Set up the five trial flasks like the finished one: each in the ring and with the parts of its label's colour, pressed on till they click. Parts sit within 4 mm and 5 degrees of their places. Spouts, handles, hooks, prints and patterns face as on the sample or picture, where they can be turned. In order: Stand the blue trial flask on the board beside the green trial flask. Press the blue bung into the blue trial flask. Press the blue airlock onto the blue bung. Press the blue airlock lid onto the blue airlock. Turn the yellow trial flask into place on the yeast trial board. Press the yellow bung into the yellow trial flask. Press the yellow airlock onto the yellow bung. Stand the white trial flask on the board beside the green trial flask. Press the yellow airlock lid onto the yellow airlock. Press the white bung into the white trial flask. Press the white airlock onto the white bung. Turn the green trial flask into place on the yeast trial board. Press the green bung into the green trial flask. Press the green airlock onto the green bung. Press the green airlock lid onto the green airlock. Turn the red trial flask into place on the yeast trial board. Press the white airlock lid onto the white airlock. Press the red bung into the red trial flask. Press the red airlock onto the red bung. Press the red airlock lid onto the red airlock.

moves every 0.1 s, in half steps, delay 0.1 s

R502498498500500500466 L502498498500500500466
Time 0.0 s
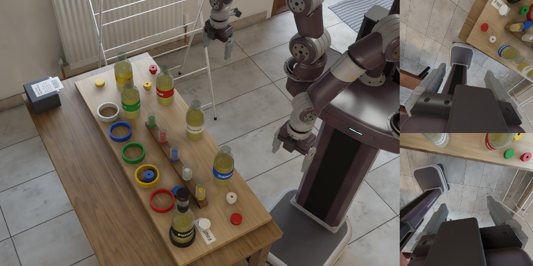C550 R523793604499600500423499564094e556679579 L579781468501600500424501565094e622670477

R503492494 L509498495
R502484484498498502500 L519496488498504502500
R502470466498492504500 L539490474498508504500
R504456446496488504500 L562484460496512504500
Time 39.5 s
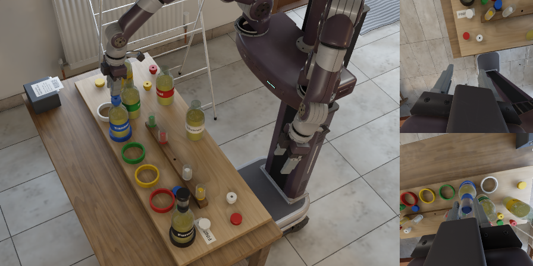C550 R432797550485598491448500586033e493704582 L572784467480598498482499598060e596670506

hold
R502506501
R502516501
R502524501
R502526501
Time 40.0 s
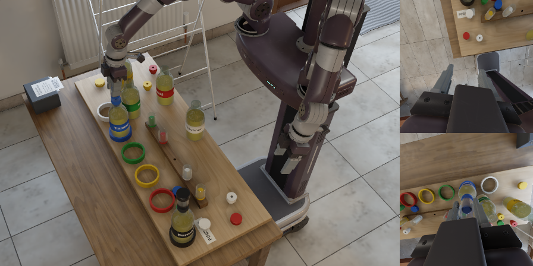C550 R432799550485598491448500586033e493705582 L572784467480598498482499598060e596670506

R503532502
R502540501
hold
R500540500
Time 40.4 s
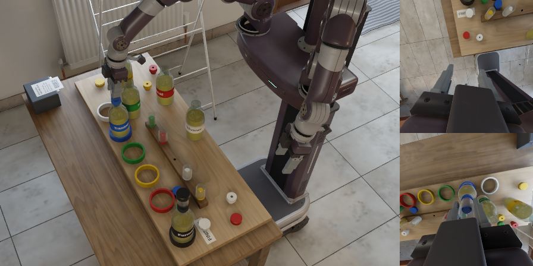C550 R432800550484598490449500586033e492707582 L573784468480598498482499598060e596670506

hold
hold
hold
R503522502
R503508502
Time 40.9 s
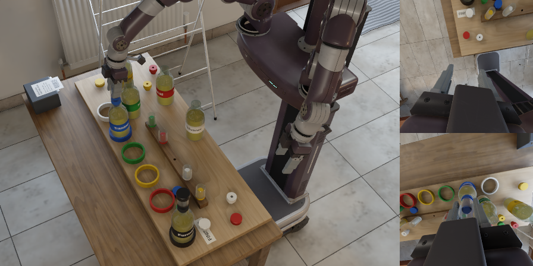C550 R432800549484598490449500586033e492707581 L573784468480598498482499598060e596670506

R502502501
R503498502502500497527
hold
hold
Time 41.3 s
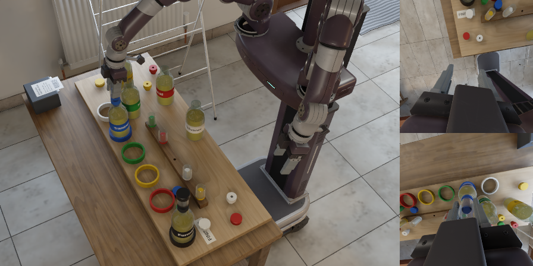C550 R432800549485598491449500586044e493706582 L572784467480598498482499598060e596670506

hold
hold
hold
R502484501
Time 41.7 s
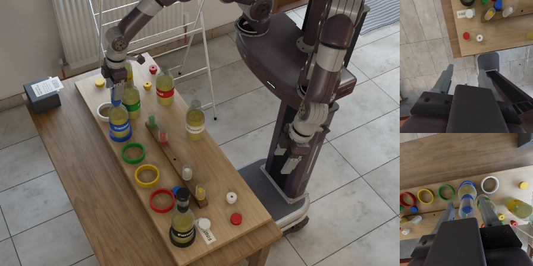C550 R432800549486599491449500586060e492706582 L572784467480598498482499598060e596670506

R502464501
R504436498499504502500
R506416490500506500500
R512418468500502500500
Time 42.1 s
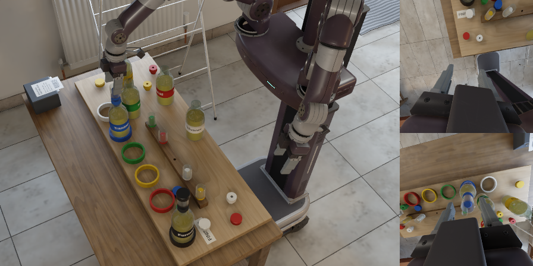C550 R432790549485598491450500587060e495701582 L572784467480598498482499598060e596670506

R519436446500498500500
R526482427500494500500
R528528414500490500500
R530558415498490499500
